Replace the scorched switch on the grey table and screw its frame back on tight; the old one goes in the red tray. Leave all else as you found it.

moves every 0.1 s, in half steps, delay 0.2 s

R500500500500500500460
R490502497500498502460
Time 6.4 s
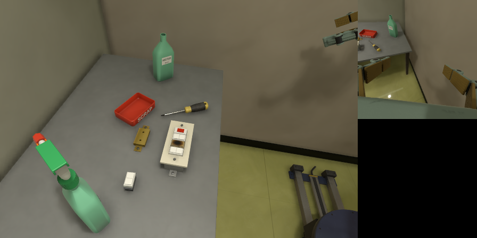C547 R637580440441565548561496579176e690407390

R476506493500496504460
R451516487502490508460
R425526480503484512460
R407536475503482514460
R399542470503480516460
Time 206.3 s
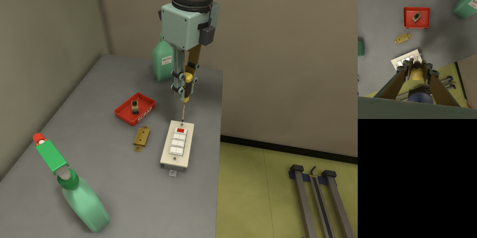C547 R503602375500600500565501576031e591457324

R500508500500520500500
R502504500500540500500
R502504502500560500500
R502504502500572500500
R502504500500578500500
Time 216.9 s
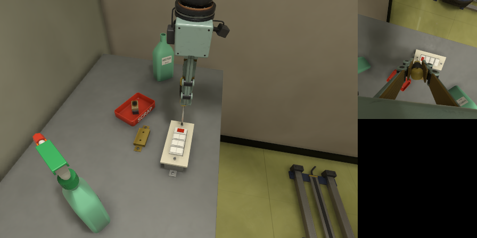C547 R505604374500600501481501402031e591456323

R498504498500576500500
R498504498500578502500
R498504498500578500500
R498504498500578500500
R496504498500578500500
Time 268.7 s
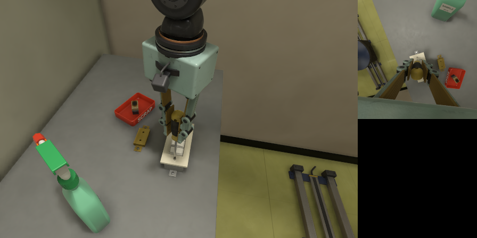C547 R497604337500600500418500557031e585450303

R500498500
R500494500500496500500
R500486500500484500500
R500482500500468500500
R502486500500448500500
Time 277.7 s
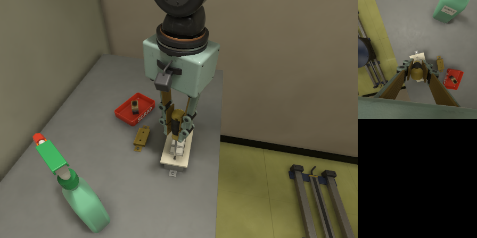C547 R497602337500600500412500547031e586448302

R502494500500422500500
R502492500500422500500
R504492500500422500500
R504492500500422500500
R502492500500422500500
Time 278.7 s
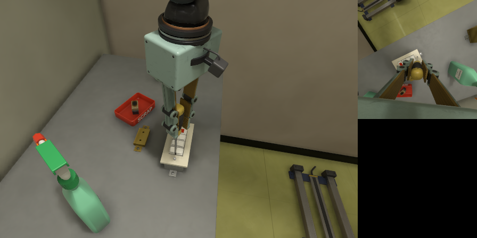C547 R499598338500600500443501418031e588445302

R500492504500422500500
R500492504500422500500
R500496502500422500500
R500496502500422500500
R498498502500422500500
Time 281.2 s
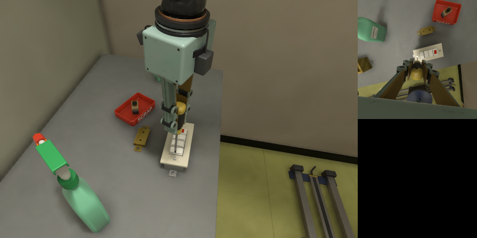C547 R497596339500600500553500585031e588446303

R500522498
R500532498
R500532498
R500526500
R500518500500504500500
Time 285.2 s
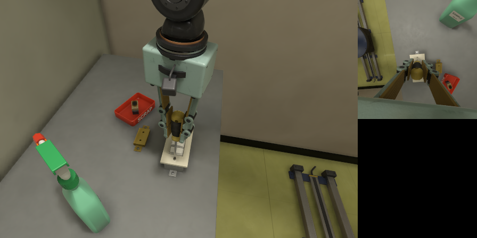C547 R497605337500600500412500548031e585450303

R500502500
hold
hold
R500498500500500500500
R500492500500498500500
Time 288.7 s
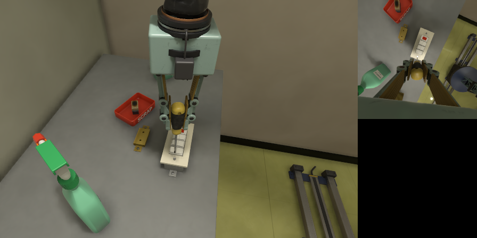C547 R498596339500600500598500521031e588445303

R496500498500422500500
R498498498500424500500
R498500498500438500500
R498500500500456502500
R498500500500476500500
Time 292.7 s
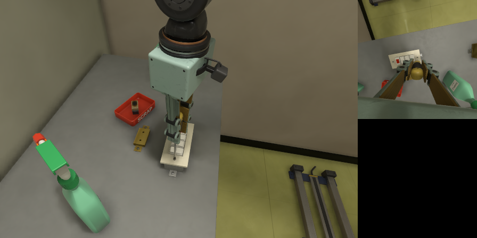C547 R499605337500600500440500420031e586449303

R498502500500578500500
R498502500502578500500
R498502500502578500500
R496502500500578500500
R498502500500578500500
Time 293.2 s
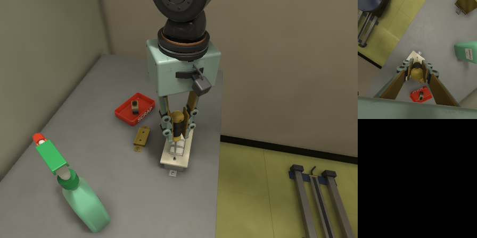C547 R498605337501600500402501481031e585449302

R498502502500578500500
R498502502500576500500
R498502502500560500500
R498502502500542498500
R498502500502524500500
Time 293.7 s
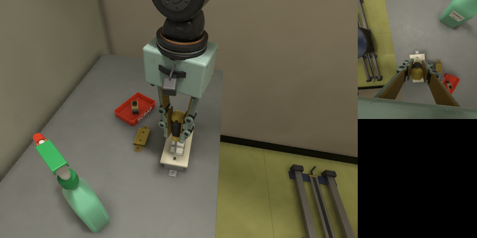C547 R497605337500600499412500547031e585450303

R500502500502508500500
hold
hold
R500498502
R502492500500496500500
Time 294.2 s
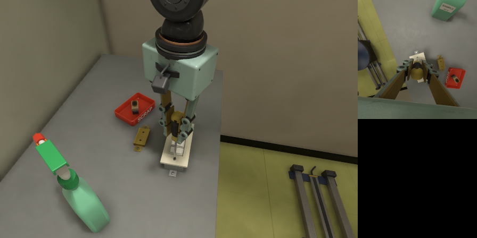C547 R497605337500600500417501557031e585450303

R502486500502484500500
R500484500502470500500
R500488498500450498500
R502492498500430498500
R504492500500422500500
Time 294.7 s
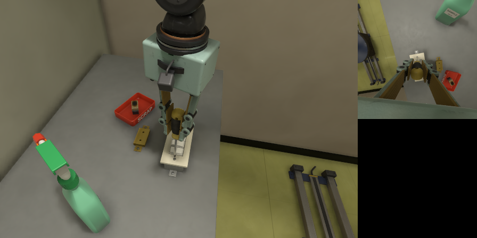C547 R497602337500600500407500536031e586448302

R504492500500422500500
R504492500498422500500
R502494500500422498500
R502492502500422500500
R502492502500422500500
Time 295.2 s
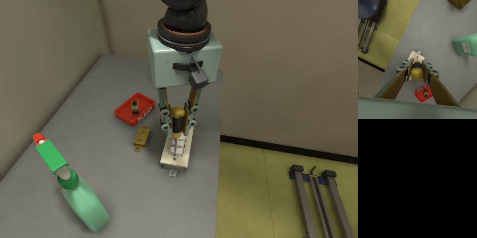C547 R498600337500600500407500464031e587446302

R504492502500422500500
R502492502500422500500
R502492502500422500500
R502492504500422500500
R502494504500422500500
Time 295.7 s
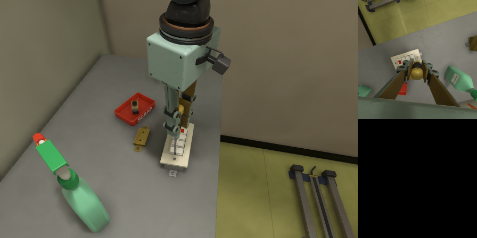C547 R499598338500600500456500410031e588445302

R500494502500422498500
R500496502500422500500
R498496502500422500500
R498498504500422500500
R498498502500422500500
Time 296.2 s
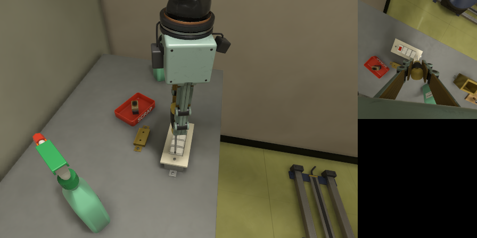C547 R499597339500600500528500404031e589444302

R498500502500422500500
R498498502500422500500
R498500502500422500500
R498500502500420500500
R498500502500420502500
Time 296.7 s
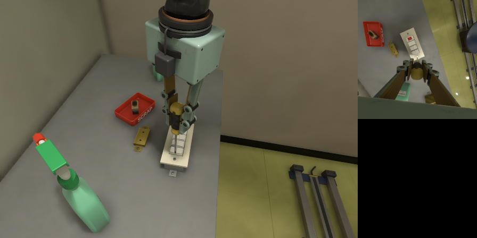C547 R498597339500600500586500448031e588445303

R496500500500422502500
R496498500500422500500
R496498500500422500500
R498500500500422500500
R498500498500422500500
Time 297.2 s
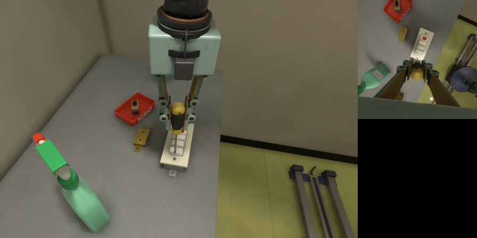C547 R497597339500600500598500521031e588446303

R498500498500420500500
R498500498500422500500
R498500498500438500500
R498498498500456500500
R500500500500476500500
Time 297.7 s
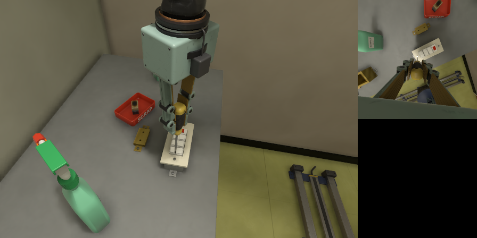C547 R497597339500600500562500579031e588446303

hold
hold
R500498500
R500498500500500500500
hold
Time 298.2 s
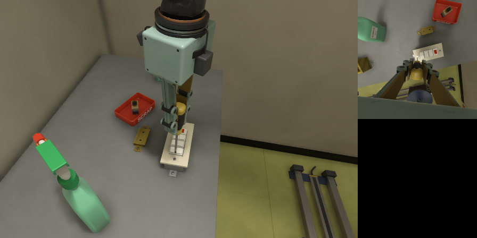C547 R497597339500600500553500585031e588446303

R500506500
R498518500
R498528498
R500532498
R500528500
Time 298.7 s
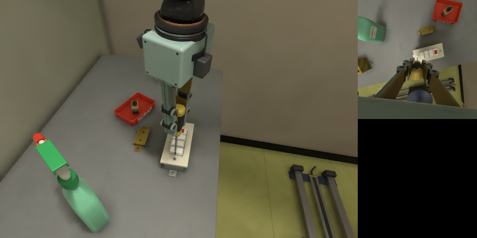C547 R497600339500600500553500585031e586448303

R500520500
R500512500500514502500
R502504502500534502500
R502502502500554500500
R502502502500570500500
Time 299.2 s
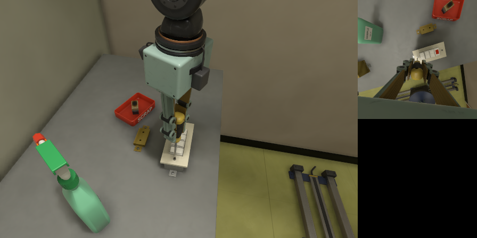C547 R497605339500600500563500578031e585450304

R502502502500578500500
R502502502500580500500
R502502500500580500500
R502502500500580500500
R504502500500580500500
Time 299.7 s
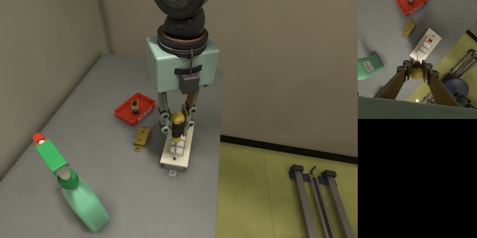C547 R497605339500600500598500518031e586450304

R502502500500578500500
R502502498500578500500
R502502498500580500500
R502502498500580500500
R502502498500578500500
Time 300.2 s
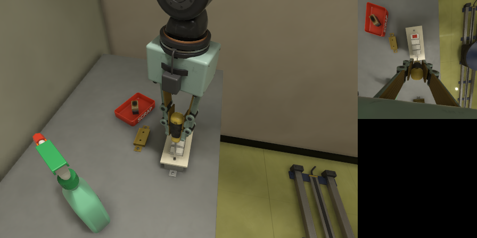C547 R498605339500600501584501445031e586449303

R502502498500578500500
R500502498498580500500
R500502498500580500500
R502502498500578500500
R500502498500578500500
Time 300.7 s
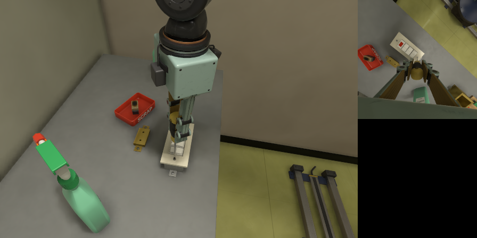C547 R499605338500600500524500403031e586449303

R500502498500580500500
R500502496500580500500
R498502498500580500500
R498502498500578500500
R498502498500578500500
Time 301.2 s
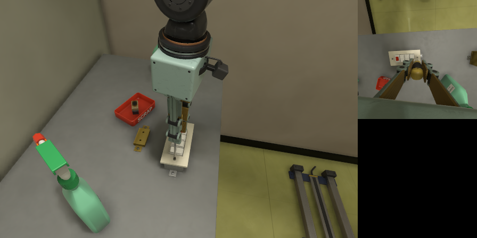C547 R499605337500600501451501413031e586449303

R498502498500580500500
R498502500500580502500
R498502500500578500500
R496502500500580500500
R498502500500580500500
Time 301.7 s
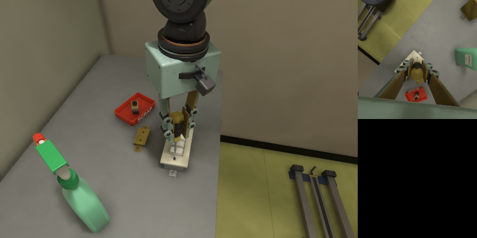C547 R498605337501600500405501470031e585449302

R498502502500580500500
R498502502500580500500
R498502502500580500500
R498502502500580500500
R498502502500580500500
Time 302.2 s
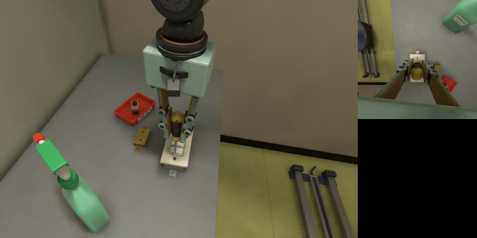C547 R497605337500600500410500544031e585450303

R498502502500580500500
R498502504500580500500
R498502504500580500500
R498502504500580500500
R500502502502570500500
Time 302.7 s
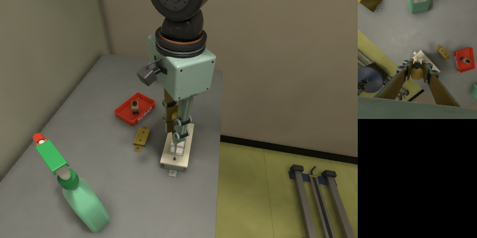C547 R497605338500600499465501594031e585450303

R500502502502554500500
R500502502502534500500
R500502502500514500500
hold
hold
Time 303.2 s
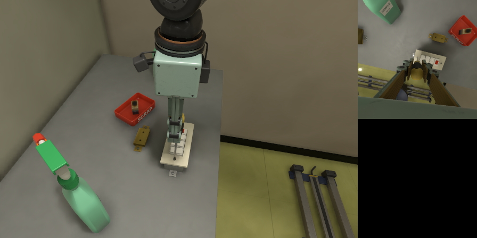C547 R497605338500600499508501600031e585451304

hold
R500498500
R500492500502496500500
R500486500500482500500
R500484498500466500500
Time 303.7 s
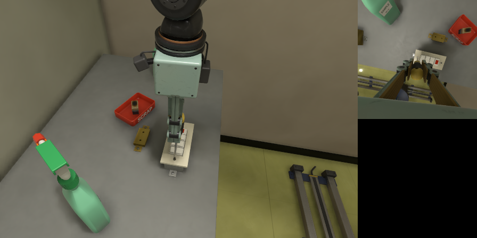C547 R497605338500600499507501600031e585450303

R500488498500444498500
R500492496500428498500
R500494496500420500500
R502494498500420500500
R502494498500420500500
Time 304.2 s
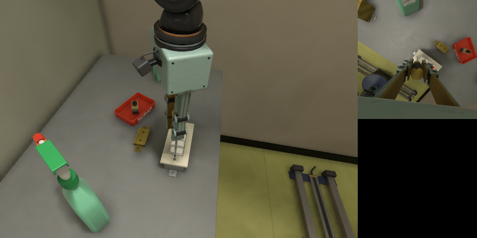C547 R497602338500600500454500589031e586448302

R502494498500420500500
R502494498500420500500
R502494498500418500500
R502494500500420498500
R504494500500420498500
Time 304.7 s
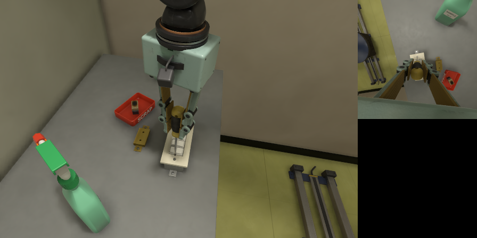C547 R497600337500600500405500532031e587447302

R504492500498420500500
R504494500498420500500
R502494502500420500500
R502494502500420500500
R502492502500420500500
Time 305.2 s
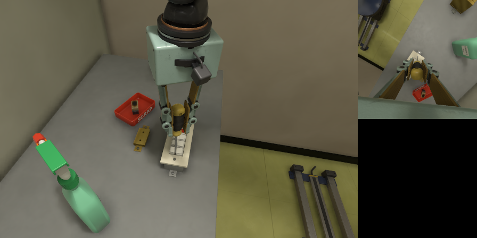C547 R498599337500600500409500458031e588446302

R502492502500420500500
R502494502500420500500
R502496502500420500500
R502498502500420500500
R502498502500420500500
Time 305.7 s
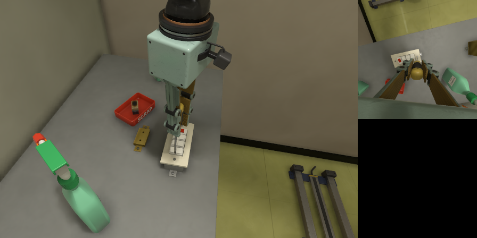C547 R499597338500600500463500407031e588444302

R500500504500420500500
R500500504500420500500
R500500502500420500500
R498498502500420500500
R498500502500420500500
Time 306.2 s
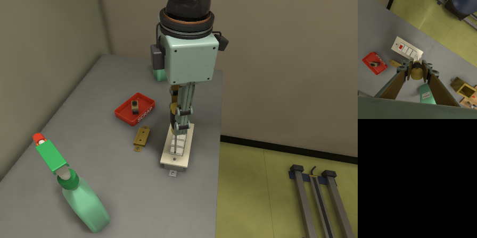C547 R499597339500600500538500407031e589444303

R498500502500420500500
R498500502500420502500
R496498502500420502500
R496500502500420500500
R498500502500420500500
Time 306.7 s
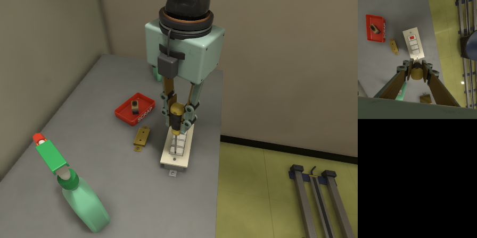C547 R498597339499600500591500459031e588445303

R498500500500420500500
R498498500500420500500
R496498498500420500500
R496500498500418500500
R498500498500418500500
